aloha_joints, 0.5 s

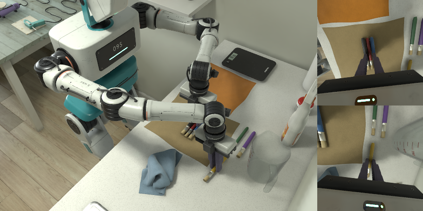R joints 93 -1 -94 33 -89 83 -53, 662 -68 929, 16 1 -99, 99 -6 16, 13. L joints 91 17 -83 83 -91 97 -22, 494 47 947, 1 -1 -100, 100 4 1, 20. Torso joints 339. Base. Camera 864 -595 1837, -44 51 -74, 77 64 -3
[1.582, 0.295, -1.451, 1.446, -1.580, 1.686, -0.376, 0.16, 1.630, -0.014, -1.643, 0.567, -1.559, 1.445, -0.924, 0.10, 0.339, 0.000, 0.000, 0.000]

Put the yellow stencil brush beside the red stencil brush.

[1.609, 0.451, -1.423, 1.501, -1.553, 1.729, -0.473, 0.18, 1.678, 0.039, -1.630, 0.678, -1.547, 1.491, -0.869, 0.00, 0.339, 0.000, 0.000, 0.000]
